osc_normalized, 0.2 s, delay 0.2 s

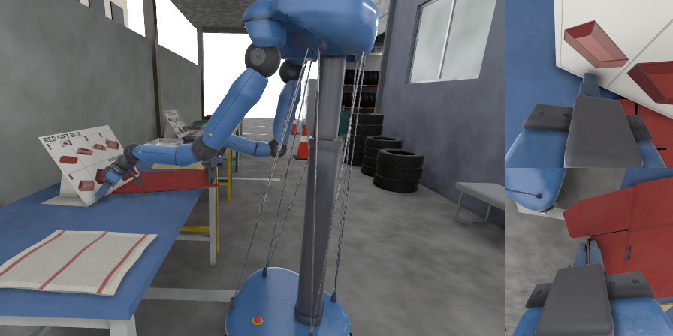R 427 -75 815, 4 3 -100, 76 65 5, 7. L 722 320 828, 55 33 -77, 51 -86 0, 0. Base. Camera -207 1075 1232, 33 -91 -26, -94 -35 3

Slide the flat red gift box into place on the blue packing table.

[0.000, 0.000, 0.000, 0.000, 0.000, 0.000, 0.88, 0.000, 0.000, 0.000, 0.000, 0.000, 0.000, 1.00, 0.000, 0.000, 0.000]
